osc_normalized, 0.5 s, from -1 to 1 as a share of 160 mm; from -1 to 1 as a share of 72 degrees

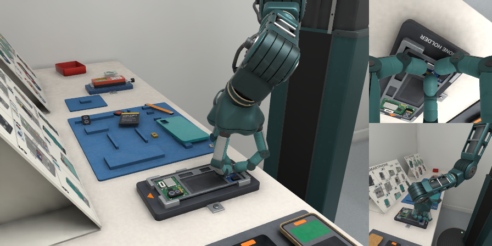R 373 121 23, 3 -3 -100, 24 97 -2, 12, tips 0 -15 137, 13 7 137, -12 7 136. Base. Camera 807 496 369, -59 -70 -40, -76 65 0

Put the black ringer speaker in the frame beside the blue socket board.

[-0.001, 0.003, 0.154, 0.040, -0.070, 0.051, 0.82, 0.000, 0.000, 0.000, 0.000, 0.000, 0.000, 0.000, 0.000, 0.000, 0.000, 0.000, 0.000]
